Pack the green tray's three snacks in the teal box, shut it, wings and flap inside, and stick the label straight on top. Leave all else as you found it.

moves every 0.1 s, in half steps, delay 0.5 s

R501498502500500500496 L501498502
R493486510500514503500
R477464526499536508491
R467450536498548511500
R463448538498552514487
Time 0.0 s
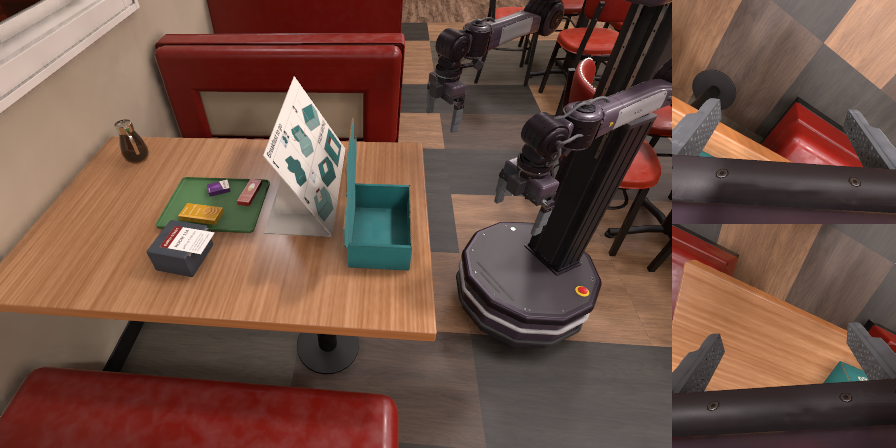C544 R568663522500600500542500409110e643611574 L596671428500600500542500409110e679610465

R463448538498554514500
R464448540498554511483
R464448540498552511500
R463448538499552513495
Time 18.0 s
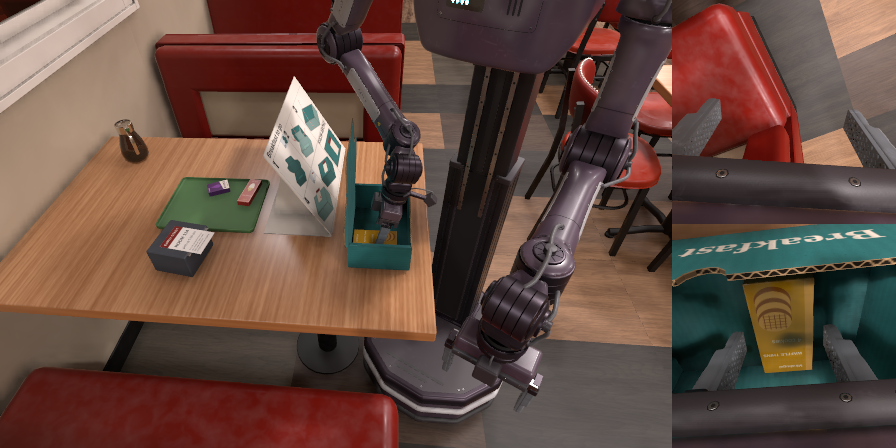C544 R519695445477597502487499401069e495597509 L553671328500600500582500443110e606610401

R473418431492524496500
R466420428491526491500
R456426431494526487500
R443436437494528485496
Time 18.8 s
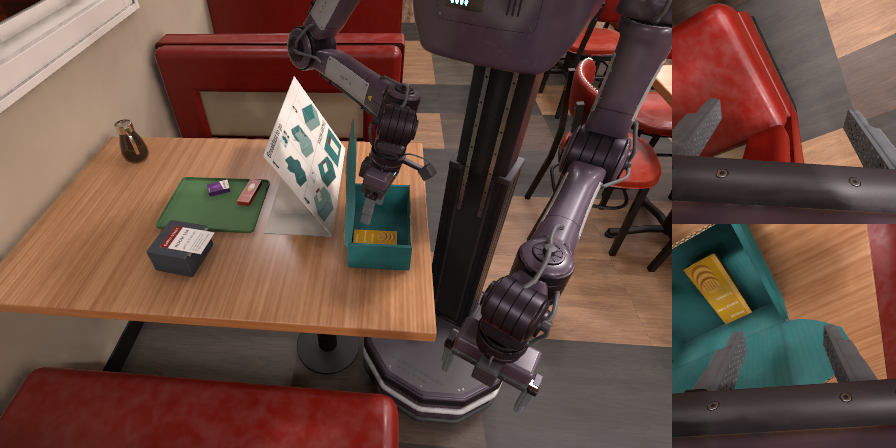C544 R511658421482598498457490410069e482596497 L553671328500600500582500443110e606610401

R393510512491518491500e576526476
R395520525491516494496e588526465
R398530536492516499500
R402536542493516500500
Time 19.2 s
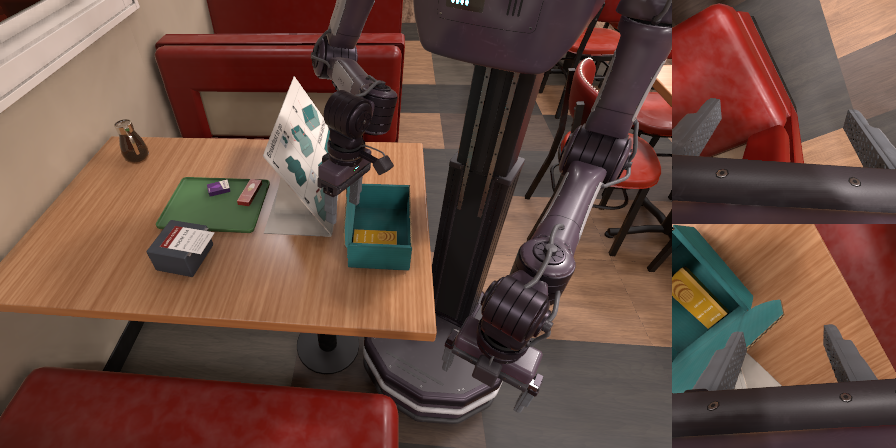C544 R494648410494600495438492422063e494603496 L553671328500600500582500443110e606610401

R405538545494514499500
R407540549494514499495
R410542554494516499500
R414544558496518498500
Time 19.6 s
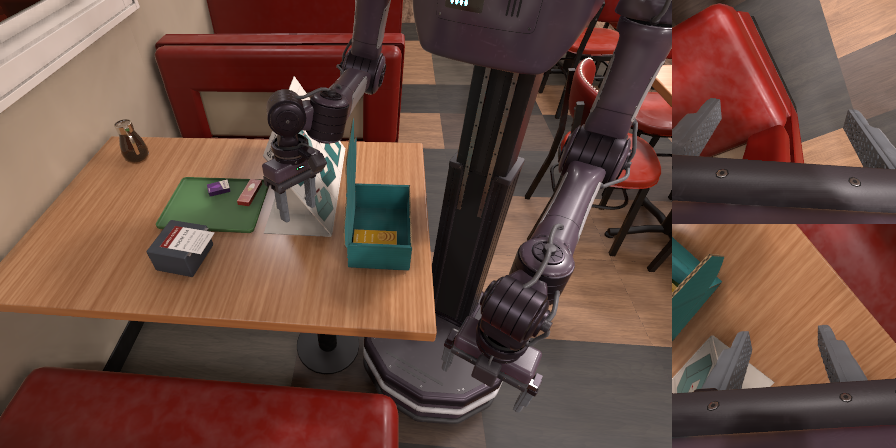C544 R468651415501599487426492433059e515610487 L553671328500600500582500443110e606610401

R418544561499518498500
R420544564499518498500
R425542570500522497500
R428542575505526497500
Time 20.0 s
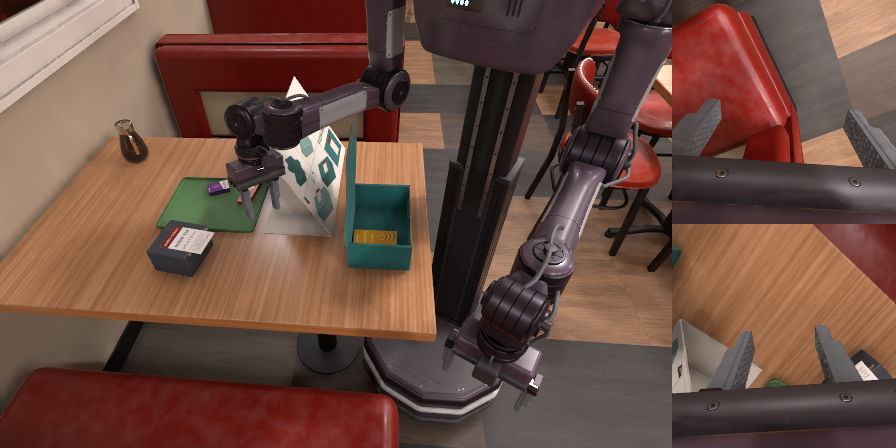C544 R448660426502598482419491442054e523611469 L553671328500600500582500443110e606610401

R436540582511530495500
R447538591514534492500
R462534603517540493500
R477528609521544492500
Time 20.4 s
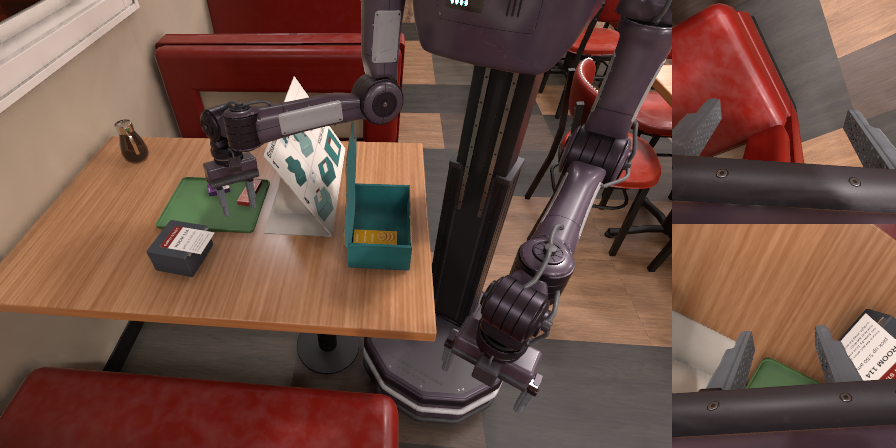C544 R433670438502598480412493453054e517609457 L553671328500600500582500443110e606610401

R495522611521546492500
R509518614519544492500
R521514613514540492500
R522510604509534496500
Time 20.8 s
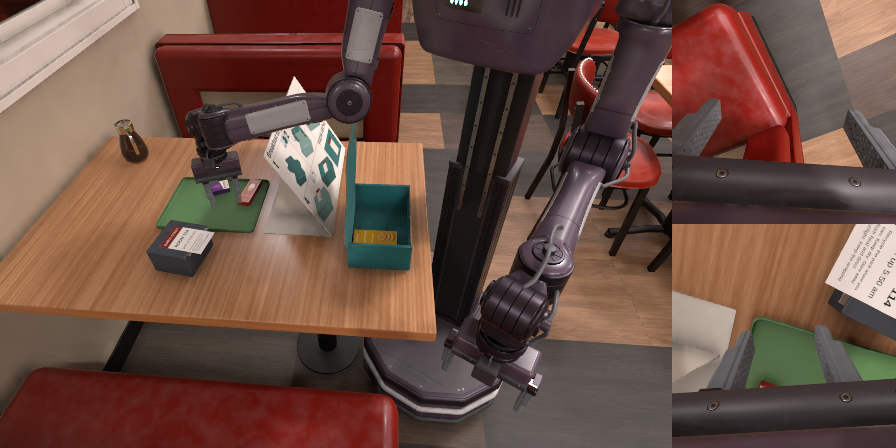C544 R420680460505599489402503480054e499606457 L552671328500600500582500443110e606610402

R516506564503520498500
R507500520502506499500
hold
hold
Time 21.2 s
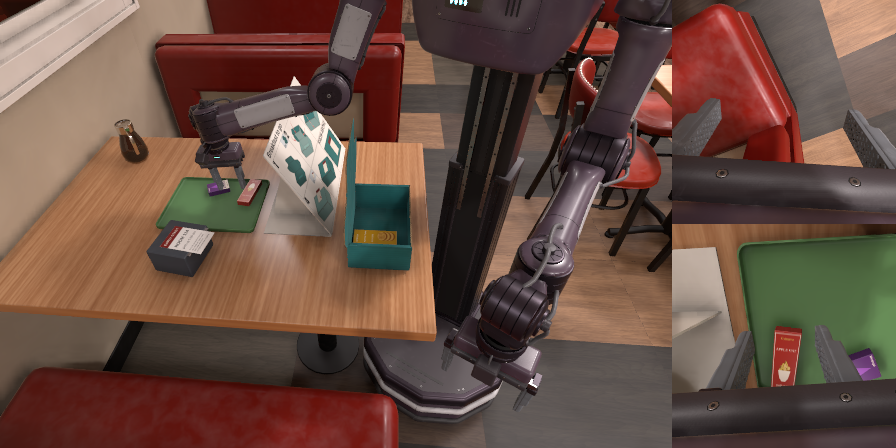C544 R421685485510599500401510514054e492605464 L552671329500600500582500443110e606610402

hold
hold
hold
hold
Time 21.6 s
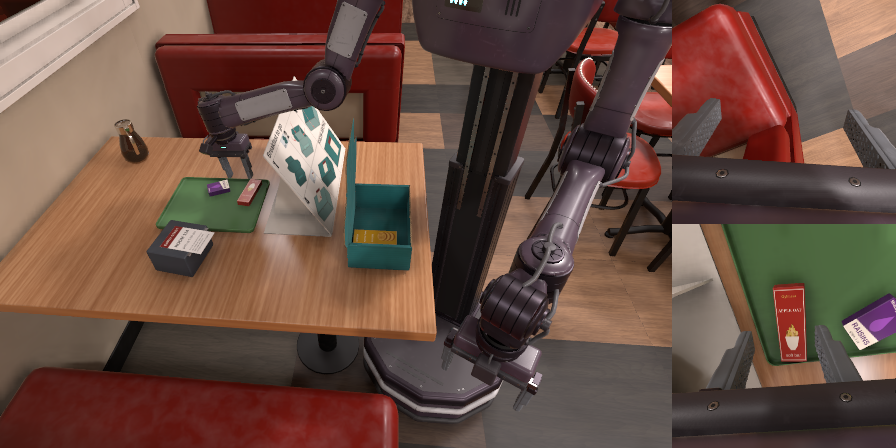C544 R422686493511599501403511523054e491605467 L552671329500600500582500443110e606610401

hold
hold
R507530517
R513564532499502498500
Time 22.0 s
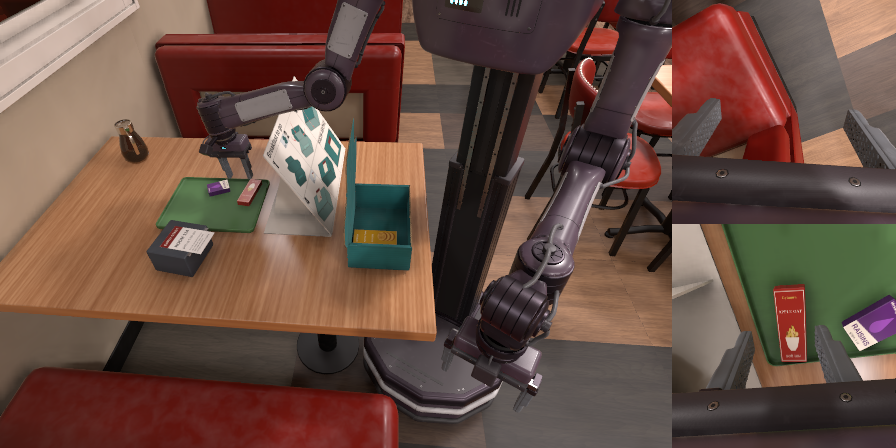C544 R422686493511599501403511523054e491605467 L552671329500600500582500443110e606610401

R511576529
R505570518
R503556505
R503538500
R503518498
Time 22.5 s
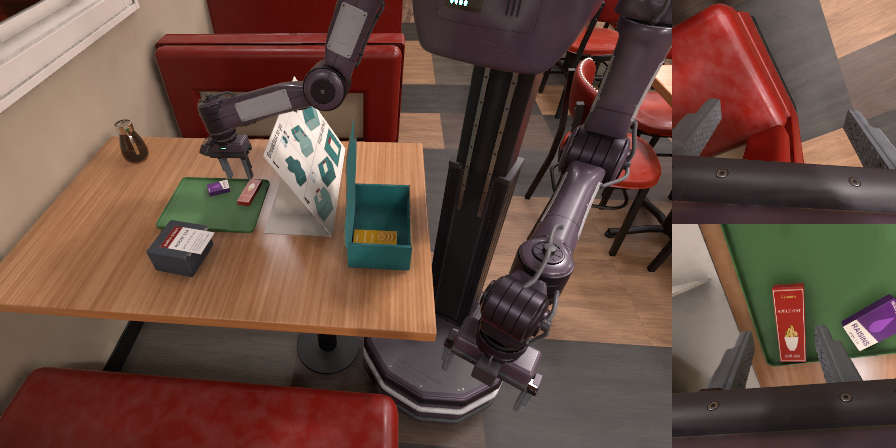C544 R423691495512599501403511523054e489604467 L553671328500600500582500443110e606610401

R503504500
hold
R503498500500500500494
hold
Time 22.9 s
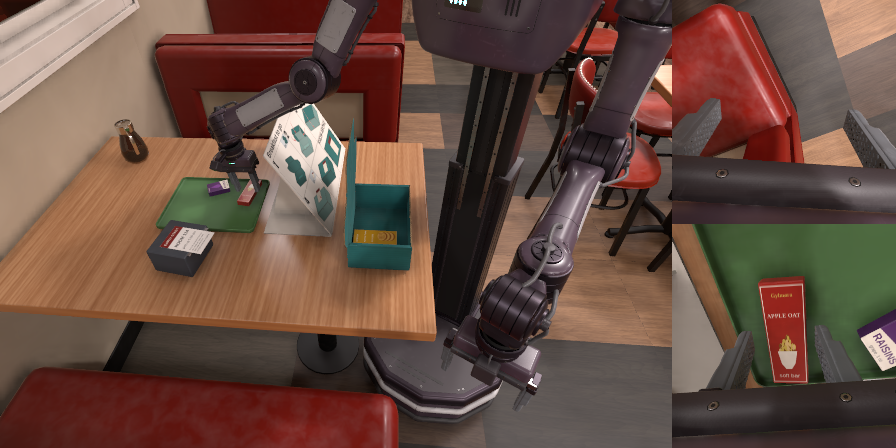C544 R424704498513599500404512523054e484602469 L552671329500600500582500443110e606610401

hold
R503496500500500500494
R503496500500500500494
R503498500500500500494
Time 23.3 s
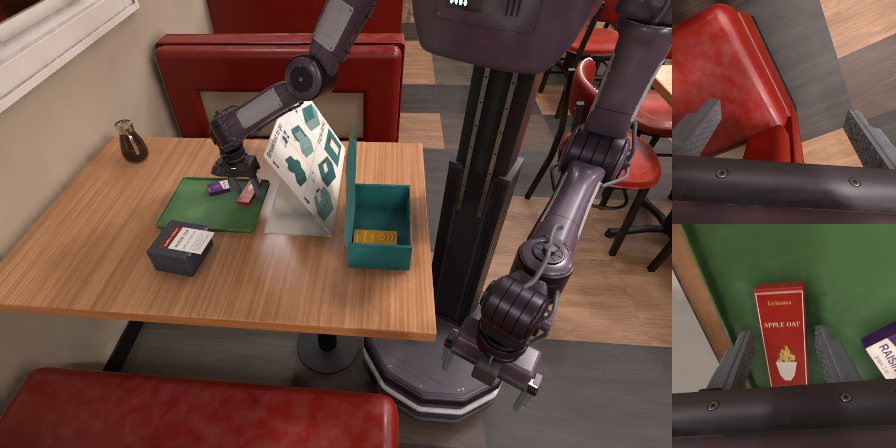C544 R424707498512599501403512523054e483601470 L552671328500600500582500443110e606610401

R503498500500500500494
R503498500500500500494
hold
R503498500500500500494
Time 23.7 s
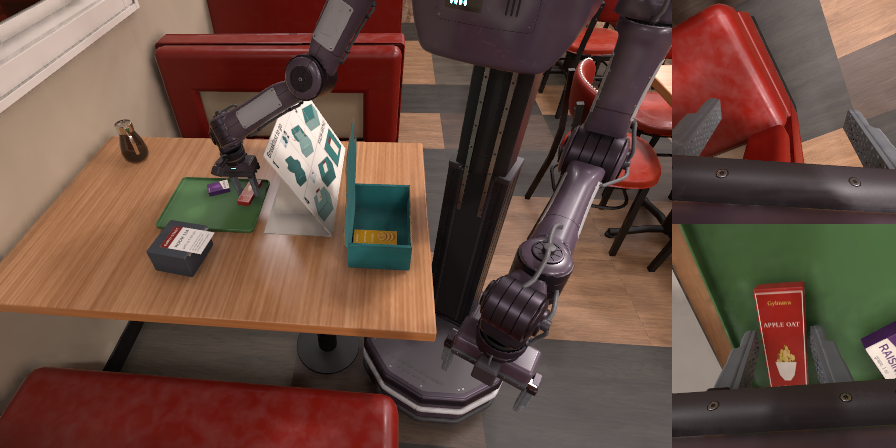C544 R424707498513599501404512523042e483601470 L552671329500600500582500443110e606610401

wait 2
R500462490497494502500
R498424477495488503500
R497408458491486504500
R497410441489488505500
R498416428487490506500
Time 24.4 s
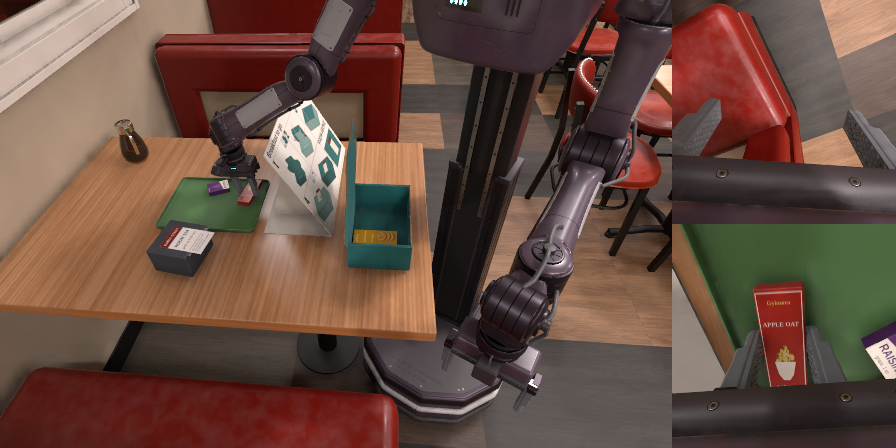C544 R424707498513599501404512523038e482601470 L552671328500600500582500443110e606610401

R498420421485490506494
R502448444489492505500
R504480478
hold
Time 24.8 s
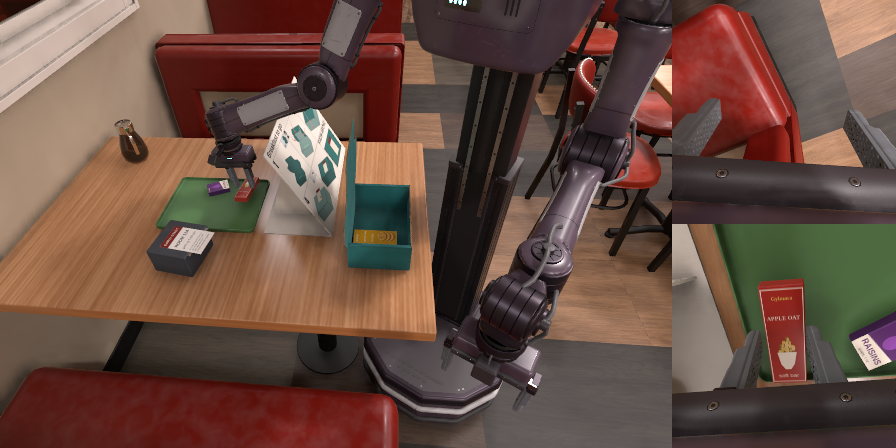C544 R423694493510599498402511516039e490604465 L552671329500600500582500443110e606610401

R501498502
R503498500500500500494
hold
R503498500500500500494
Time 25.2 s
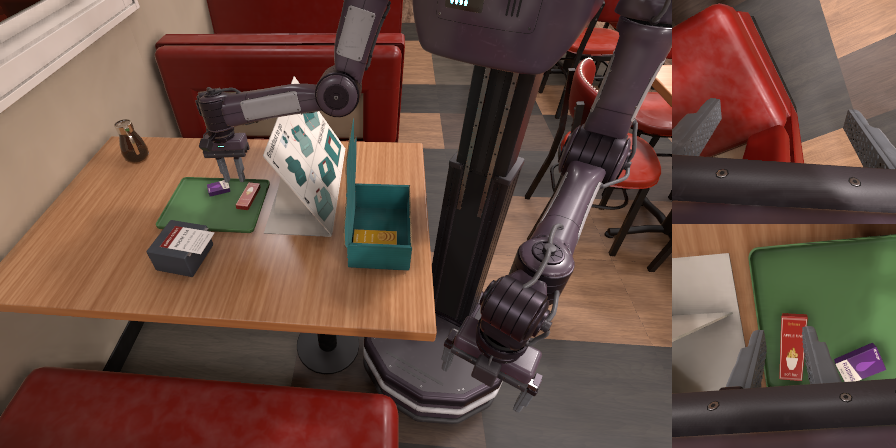C544 R422678479505599490401506508032e498607463 L552671328500600500582500443110e606610401

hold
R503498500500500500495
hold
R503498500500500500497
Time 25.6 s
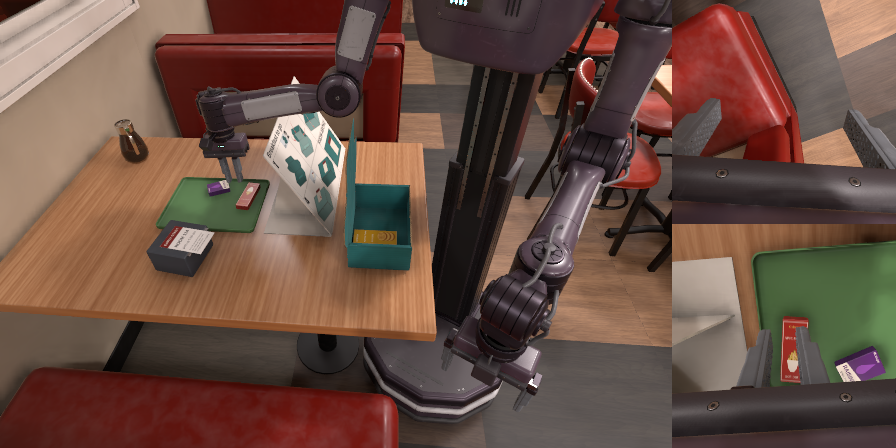C544 R423678478506599489401507508020e498607463 L552671329500600500582500443110e606610401

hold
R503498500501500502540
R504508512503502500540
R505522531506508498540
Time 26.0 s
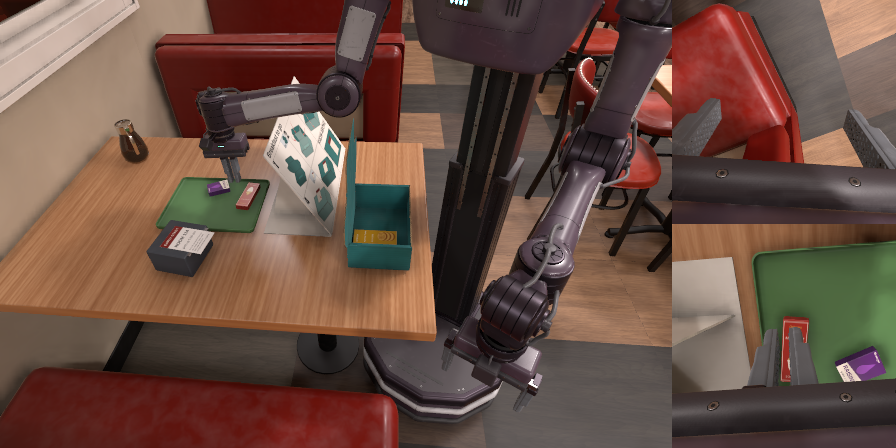C544 R423678478506599489401507508008e498607463 L552671329500600500582500443110e606610401

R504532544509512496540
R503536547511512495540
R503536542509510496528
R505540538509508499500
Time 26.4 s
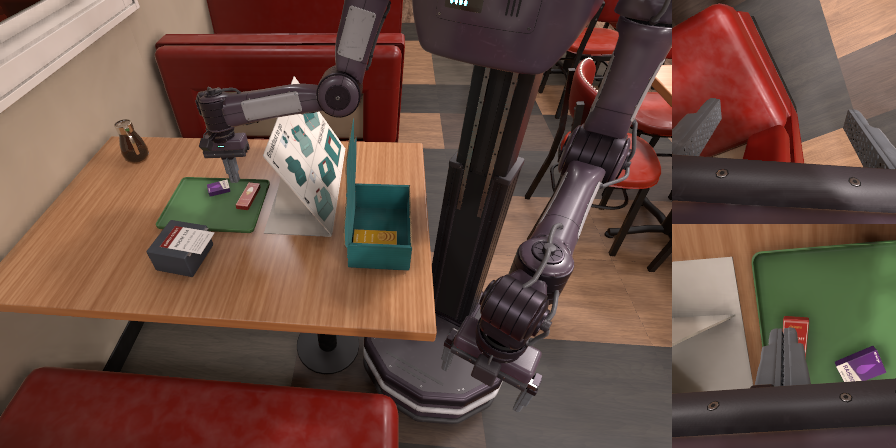C544 R423678478506599490401507508000e498607463 L552671329500600500582500443110e606610401

R505544531507506500500
R505548521504504499500
R502550513
R503552510
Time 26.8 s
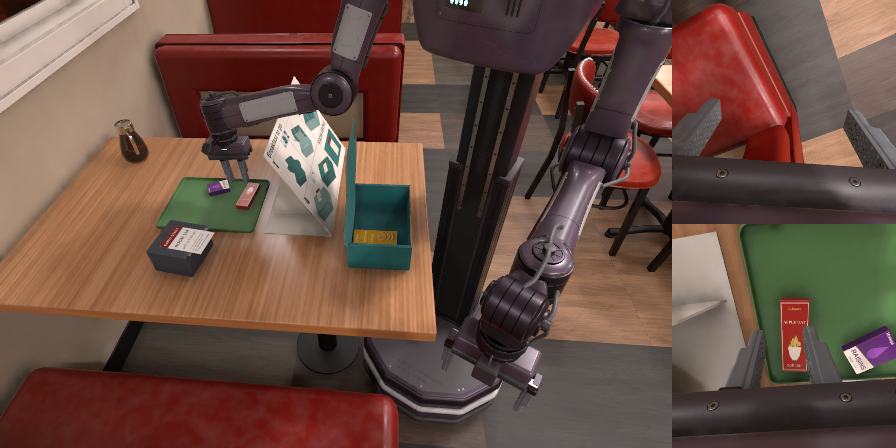C544 R423686487509600496402509517047e493605463 L552671329500600500582500443110e606610401

R502546506
R504538502
R503524500
hold
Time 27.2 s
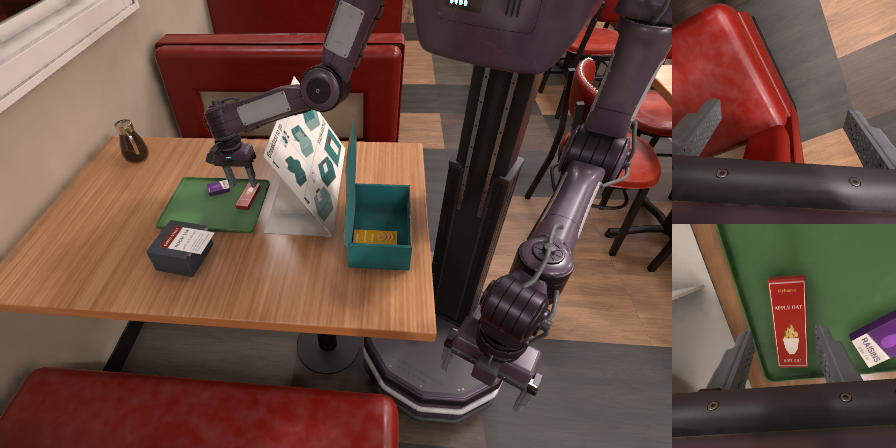C544 R424697493510600500403510521054e488604464 L552671328500600500582500443110e606610401

hold
R503498500500500500494
hold
hold
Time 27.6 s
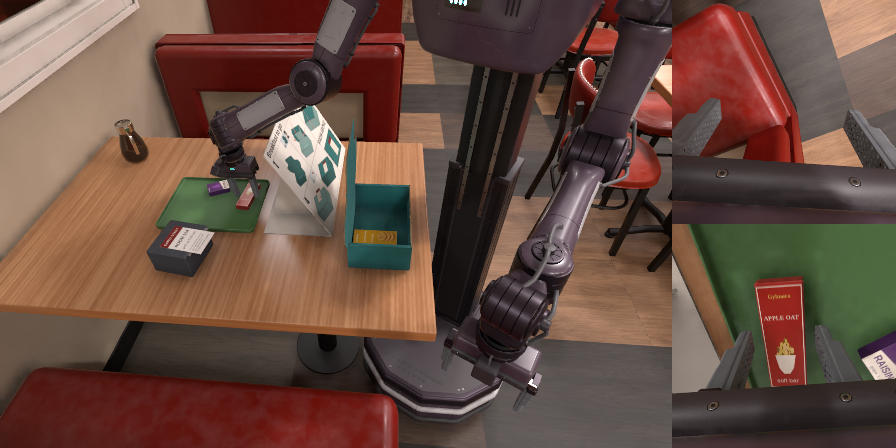C544 R424706494510600500403510521054e485602467 L552671329500600500582500443110e606610401

R502498499500500500494
hold
R503496500500500500494
hold
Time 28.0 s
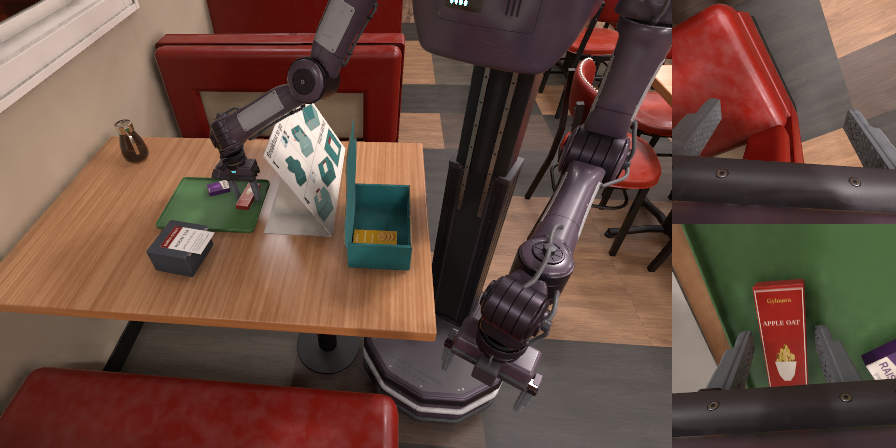C544 R424707494510600500403510521048e484602467 L552671328500600500582500443110e606610401

R503498500498500501494
hold
R503498500501500502494
hold
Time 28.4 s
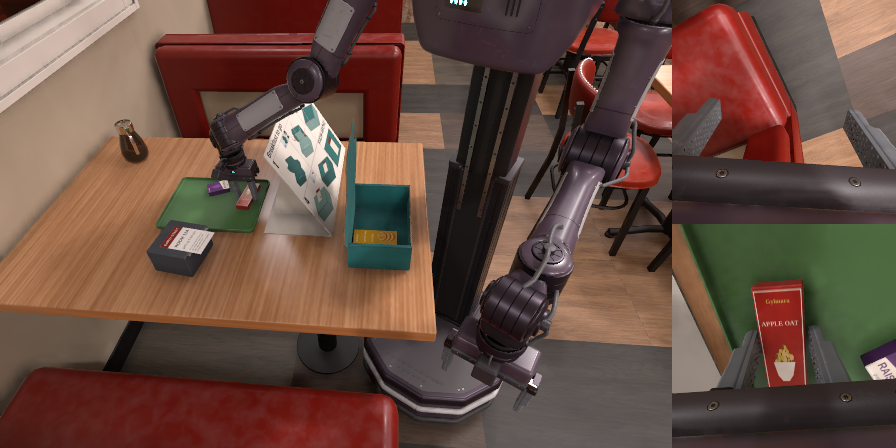C544 R423707494510599500403510521039e484602467 L552671329500600500582500443110e606610401

R503498500500500500500
hold
hold
hold
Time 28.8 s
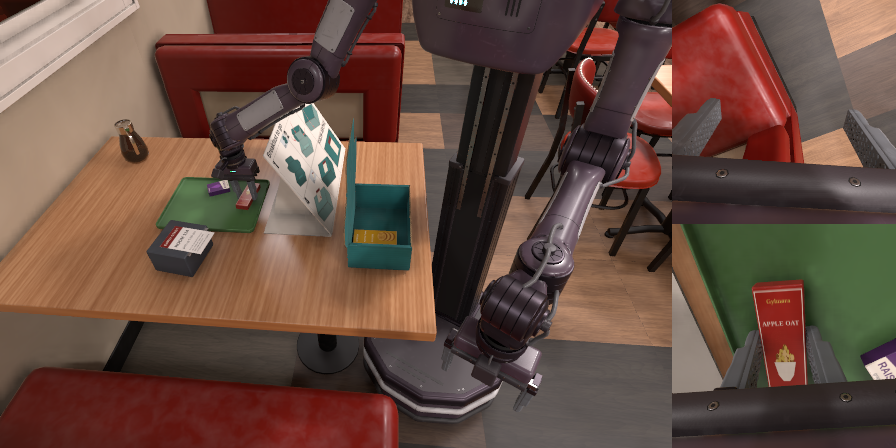C544 R423707494509600499403509521038e484602467 L552671329500600500582500443110e606610401

hold
hold
R504498502
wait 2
R502492499500498500500
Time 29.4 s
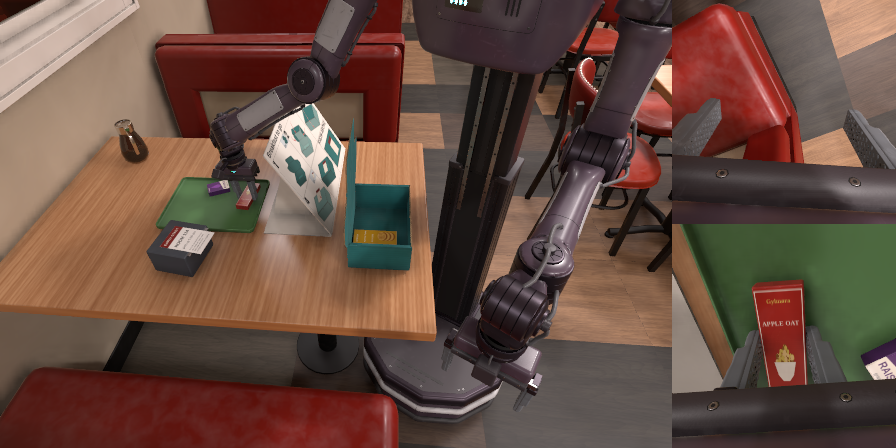C544 R424707494510600500403510521038e484602467 L552671329500600500582500443110e606610401

R500458493498492501500
R497422482495486503500
R497404461491484504500
R495402445489484505500
R495408430487486506500
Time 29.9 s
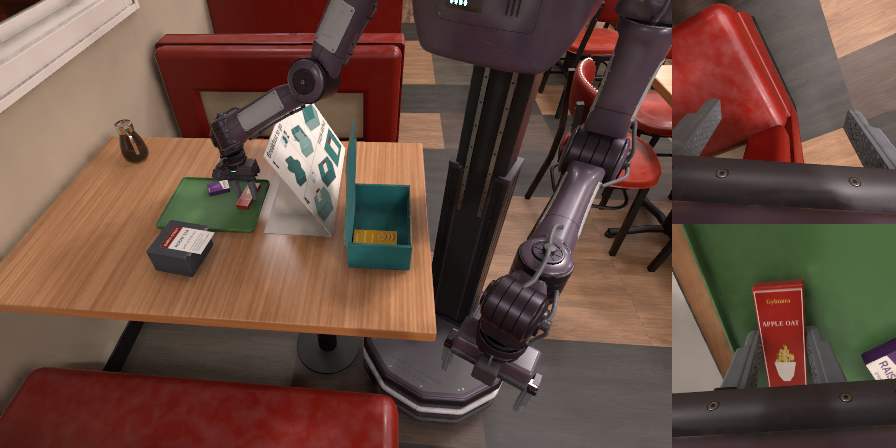C544 R424707494510600500403510521038e484602467 L552671329500600500582500443110e606610401

R499414422486486508500
R507420417487484509500
R515426414490484510500
R527430410493482510500
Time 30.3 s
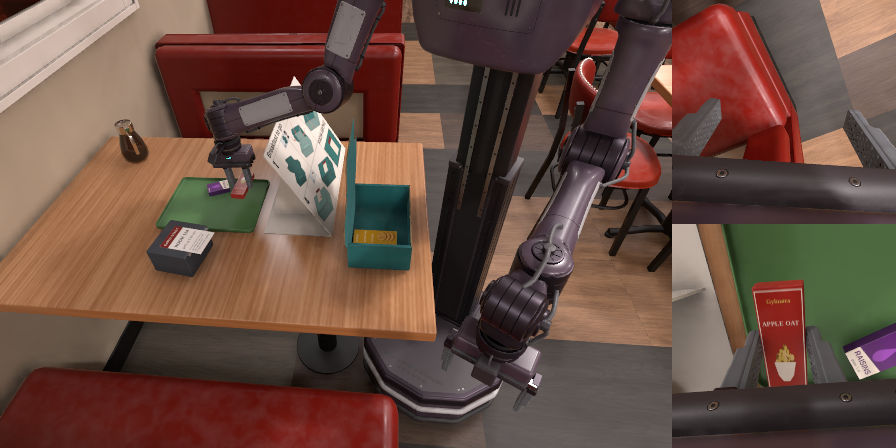C544 R422691489507600496401507511038e492605462 L552671328500600500582500443110e606610401

R537434410493478510500
R549440414497474510500
R558446420501472509500
R569454424504468509500
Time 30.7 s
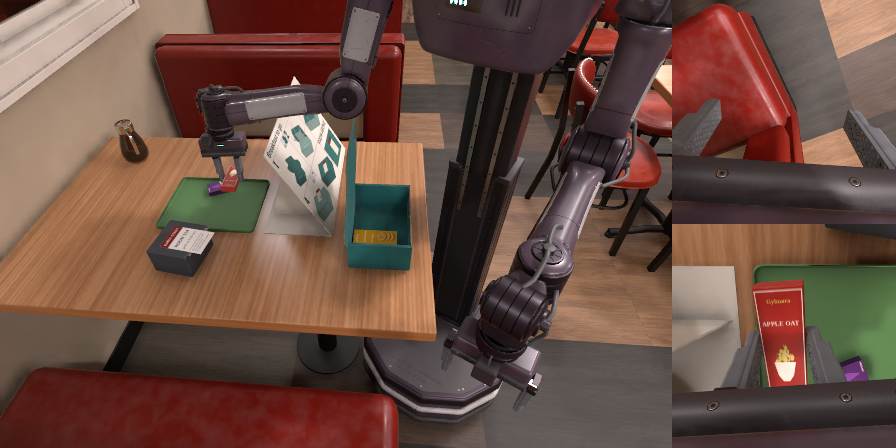C544 R423673472501599488400501499038e501608462 L552671329500600500582500443110e606610401

R577458429506466508500
R585462433507464507500
R588466438507462507500
R592470440509460506500
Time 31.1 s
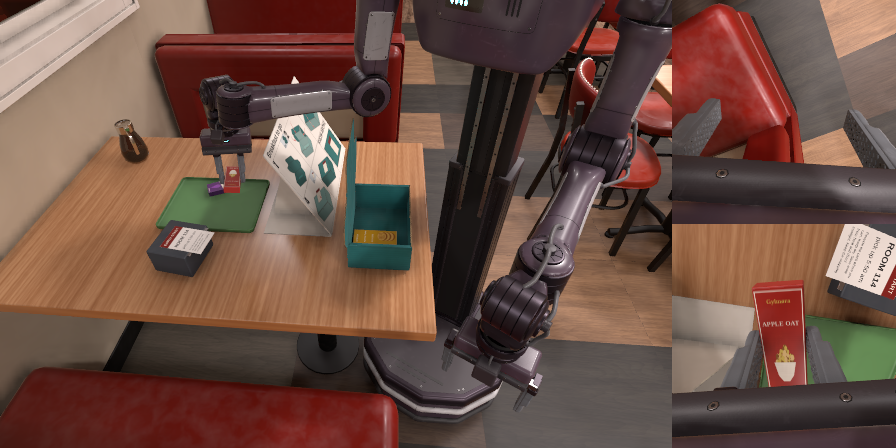C544 R431659452495599485402492482038e512610469 L553671328500600500582500443110e606610401

R594474443511460505500
R598478448511460505500
R600480451511460505500
R604482453508460504500
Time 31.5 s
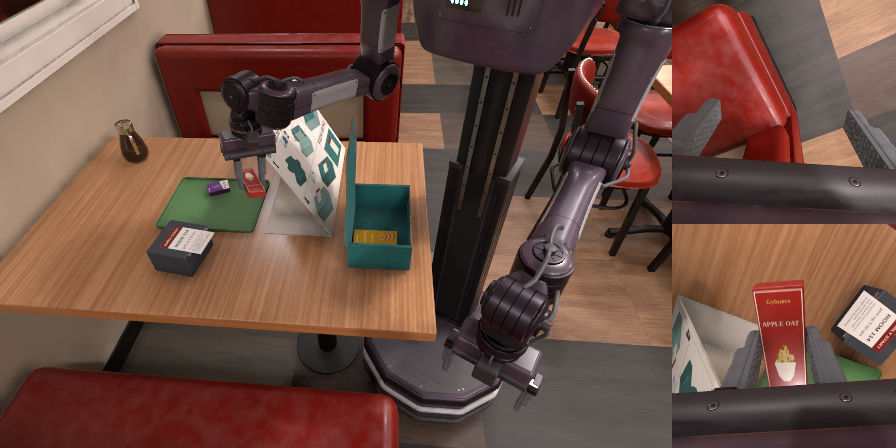C544 R450649435491599489412487453038e517609490 L553671328500600500582500443110e606610401

R605486458507460503500
R606490459505462504500
R607492461500466503500
R609498467494472502500
